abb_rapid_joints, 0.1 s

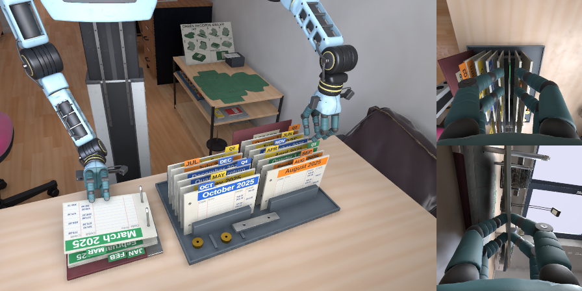R joints 1 -7 -31 38 29 54 -31, 465 -49 806, 99 13 0, -2 13 99, 0, tips 19 -8 130, 19 7 130, -19 6 130, -19 -8 130. L joints 87 70 -118 62 -75 62 -1, 452 563 944, 0 0 -100, 98 18 0, 16, tips 19 16 131, 19 -16 131, -19 -16 131, -19 16 131. Torso joints 831. Base. Camera 1111 73 1438, -77 23 -59, 25 97 6
T_ROB_R: MoveAbsJ [1.2,-6.5,-30.7,37.6,29.4,54.2,-31.1], vmax, fine, tool0;
T_ROB_R: g_MoveTo 0.0;
T_ROB_R: Set_thumb [18.6,-7.7,130.2];
T_ROB_R: Set_index [18.6,6.6,130.3];
T_ROB_R: Set_middle [-18.6,6.4,130.4];
T_ROB_R: Set_ring [-18.6,-7.9,130.2];
T_ROB_L: MoveAbsJ [87.2,69.7,-118.3,62.4,-75.4,62.5,-0.6], vmax, fine, tool0;
T_ROB_L: g_MoveTo 16.4;
T_ROB_L: Set_thumb [18.6,16.4,131.3];
T_ROB_L: Set_index [18.6,-16.2,130.8];
T_ROB_L: Set_middle [-18.6,-16.3,131.1];
T_ROB_L: Set_ring [-18.6,16.2,131.0];
Set_torso [831.5];
Set_base [0.0,0.0,0.0];

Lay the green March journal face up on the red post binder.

T_ROB_R: MoveAbsJ [1.0,-6.3,-30.7,37.8,29.4,54.4,-31.0], vmax, fine, tool0;
T_ROB_R: Set_thumb [18.6,15.5,117.0];
T_ROB_R: Set_index [18.6,-30.2,101.3];
T_ROB_R: Set_middle [-18.6,-30.6,100.4];
T_ROB_R: Set_ring [-18.6,24.3,108.1];
T_ROB_L: MoveAbsJ [87.5,70.0,-118.3,63.0,-75.7,62.5,-0.1], vmax, fine, tool0;
T_ROB_L: g_MoveTo 16.8;
T_ROB_L: Set_thumb [18.6,16.3,130.5];
T_ROB_L: Set_index [18.6,-16.0,130.8];
T_ROB_L: Set_middle [-18.6,-16.7,130.9];
T_ROB_L: Set_ring [-18.6,16.2,131.1];
